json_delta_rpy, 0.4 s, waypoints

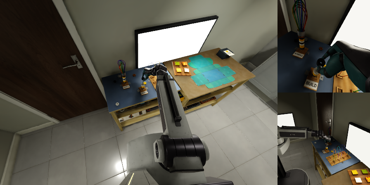R 640 74 183, -6 34 -94, 98 18 0, 9, tips 15 26 122, 15 66 123, 7 33 73, -8 29 66, -17 31 58. Base. Camera 24 166 892, 55 -4 -84, -8 -100 0

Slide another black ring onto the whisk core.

{"arm": {"position": {"x": 2.3, "y": -1.9, "z": -25.5}, "grip": 0.00, "thumb": {"thumb_x": 1.1, "thumb_y": 8.5, "thumb_z": -2.1}, "index": {"index_x": 0.2, "index_y": -5.1, "index_z": -1.1}, "middle": {"middle_x": 0.0, "middle_y": 0.3, "middle_z": 0.5}, "ring": {"ring_x": -0.7, "ring_y": 0.2, "ring_z": -1.2}, "little": {"little_x": 1.2, "little_y": 0.1, "little_z": 1.4}}, "base": {"forward": 0.0, "left": -0.1, "turn_left": 0.0}}
